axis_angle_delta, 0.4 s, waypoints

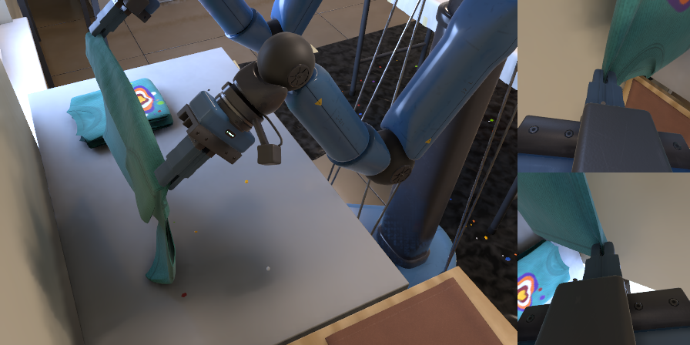R 635 -240 348, 79 0 -61, 61 -1 79, 3. L 635 198 346, 80 0 -60, -60 0 -80, 4. Base. Camera 725 684 832, -30 -64 -71, -90 43 0

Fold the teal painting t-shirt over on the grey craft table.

right position: -4.0 0.2 -3.7; rotation: -0.13 0.99 0.04 1.8; gripper: 0.3
left position: -4.0 0.2 -3.7; rotation: -0.06 1.00 0.01 1.8; gripper: 0.0
